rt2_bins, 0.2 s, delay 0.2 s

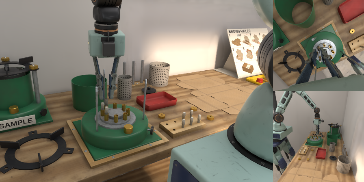R 466 122 132, 6 -2 -100, -25 -97 0, 17. Base. Camera -112 361 398, 79 -48 -39, -50 -87 5

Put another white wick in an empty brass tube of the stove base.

0 121 101 126 129 131 132 214 128 128 128
